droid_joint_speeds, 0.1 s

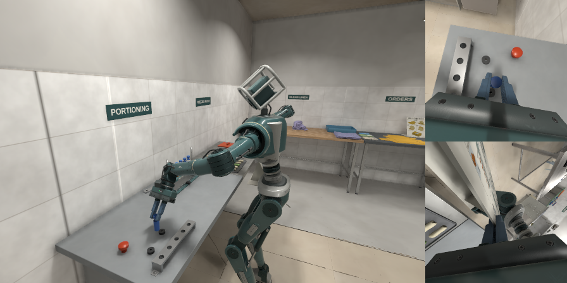R joints 57 121 -86 119 -50 92 -92, 108 -409 188, -40 61 -68, -87 -1 50, 2. L joints 74 87 -95 107 49 -82 -66, 362 576 109, 5 57 -82, 100 -9 0, 21. Torso joints 421. Base. Camera -157 1169 638, 38 -89 -25, -92 -40 1

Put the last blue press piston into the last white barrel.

[0.00, 0.00, 0.00, 0.00, 0.00, 0.00, 0.00, 1.00, 0.12, -0.15, 0.21, 0.42, -0.01, -0.25, -0.30, 0.85, 0.000, 0.000, 0.000, 0.00]
